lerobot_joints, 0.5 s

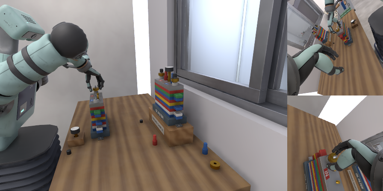R joints 130 44 -81 121 -123 79 -127, 419 70 982, 1 0 -100, 79 61 0, 38, tips 12 14 104, 20 64 105, 5 65 105. L joints 99 127 -64 122 -62 84 117, 371 339 1042, 0 0 -100, -50 87 0, 34, tips 13 -16 104, 20 -62 105, 5 -63 105. Torso joints 134. Base. Camera 450 -800 1180, 23 93 -28, 97 -25 -5
{"right_j1.pos": 129.6, "right_j2.pos": 44.0, "right_j3.pos": -80.7, "right_j4.pos": 120.8, "right_j5.pos": -123.5, "right_j6.pos": 78.7, "right_j7.pos": -126.7, "right_grip.pos": 47, "right_thumb_x.pos": 12.3, "right_thumb_y.pos": 14.1, "right_thumb_z.pos": 104.2, "right_index_x.pos": 20.0, "right_index_y.pos": 64.5, "right_index_z.pos": 105.3, "right_middle_x.pos": 5.0, "right_middle_y.pos": 65.0, "right_middle_z.pos": 105.2, "left_j1.pos": 99.4, "left_j2.pos": 127.3, "left_j3.pos": -63.7, "left_j4.pos": 122.0, "left_j5.pos": -62.5, "left_j6.pos": 84.0, "left_j7.pos": 116.6, "left_grip.pos": 43, "left_thumb_x.pos": 12.8, "left_thumb_y.pos": -15.7, "left_thumb_z.pos": 104.2, "left_index_x.pos": 20.4, "left_index_y.pos": -62.5, "left_index_z.pos": 105.5, "left_middle_x.pos": 5.0, "left_middle_y.pos": -63.0, "left_middle_z.pos": 105.5, "t1.pos": 134.1, "forward.pos": 0.0, "left.pos": 0.0, "turn_left.pos": 0.0}

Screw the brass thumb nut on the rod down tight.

{"right_j1.pos": 121.9, "right_j2.pos": 48.1, "right_j3.pos": -76.4, "right_j4.pos": 117.2, "right_j5.pos": -107.7, "right_j6.pos": 64.2, "right_j7.pos": -158.9, "right_grip.pos": 29, "right_thumb_x.pos": 12.4, "right_thumb_y.pos": 21.2, "right_thumb_z.pos": 104.2, "right_index_x.pos": 20.0, "right_index_y.pos": 56.1, "right_index_z.pos": 105.3, "right_middle_x.pos": 5.0, "right_middle_y.pos": 56.7, "right_middle_z.pos": 105.2, "left_j1.pos": 99.3, "left_j2.pos": 127.3, "left_j3.pos": -63.7, "left_j4.pos": 122.0, "left_j5.pos": -62.5, "left_j6.pos": 84.1, "left_j7.pos": 116.5, "left_grip.pos": 43, "left_thumb_x.pos": 13.0, "left_thumb_y.pos": -15.8, "left_thumb_z.pos": 104.2, "left_index_x.pos": 20.4, "left_index_y.pos": -62.5, "left_index_z.pos": 105.5, "left_middle_x.pos": 4.9, "left_middle_y.pos": -63.1, "left_middle_z.pos": 105.4, "t1.pos": 134.1, "forward.pos": -0.2, "left.pos": 0.0, "turn_left.pos": 0.0}
